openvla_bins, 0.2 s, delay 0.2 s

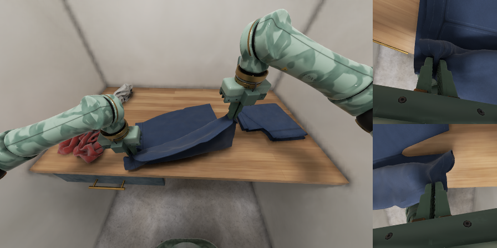R 151 -31 403, -1 63 77, 99 -10 10, 4. L -202 102 459, -1 64 77, 99 -9 9, 10. Base. Head 0 46. Camera 1316, 0 -70 -72

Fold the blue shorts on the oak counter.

128 128 128 128 128 128 4 128 128 128 128 128 128 15 146 126 130 128 128
